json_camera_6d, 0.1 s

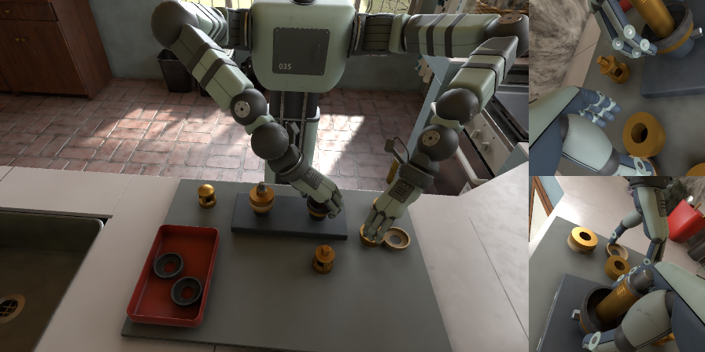R 123 54 716, 13 54 83, 86 35 -36, 58, tips 13 4 105, 18 75 105, 3 75 105, -10 75 102. L 245 103 691, -2 73 69, 73 -46 50, 65, tips 13 0 105, 18 -78 106, 4 -78 106, -11 -78 103. Base. Camera 610, 1 -73 -69
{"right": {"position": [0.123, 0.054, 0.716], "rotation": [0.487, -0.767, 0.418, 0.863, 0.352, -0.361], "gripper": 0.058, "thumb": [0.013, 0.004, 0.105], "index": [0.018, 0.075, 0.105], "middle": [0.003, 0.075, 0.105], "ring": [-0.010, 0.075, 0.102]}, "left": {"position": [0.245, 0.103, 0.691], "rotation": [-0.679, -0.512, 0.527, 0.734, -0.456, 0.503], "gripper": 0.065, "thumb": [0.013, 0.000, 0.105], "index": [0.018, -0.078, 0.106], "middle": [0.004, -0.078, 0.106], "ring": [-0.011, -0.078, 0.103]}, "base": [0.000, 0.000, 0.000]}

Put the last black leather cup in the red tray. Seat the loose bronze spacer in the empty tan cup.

{"right": {"position": [0.123, 0.055, 0.717], "rotation": [0.488, -0.766, 0.419, 0.863, 0.352, -0.362], "gripper": 0.051, "thumb": [0.013, 0.008, 0.105], "index": [0.018, 0.070, 0.105], "middle": [0.003, 0.070, 0.105], "ring": [-0.010, 0.070, 0.102]}, "left": {"position": [0.242, 0.115, 0.703], "rotation": [-0.722, -0.484, 0.494, 0.691, -0.487, 0.534], "gripper": 0.065, "thumb": [0.013, 0.000, 0.105], "index": [0.018, -0.078, 0.106], "middle": [0.004, -0.078, 0.106], "ring": [-0.011, -0.078, 0.103]}, "base": [0.000, 0.000, 0.000]}
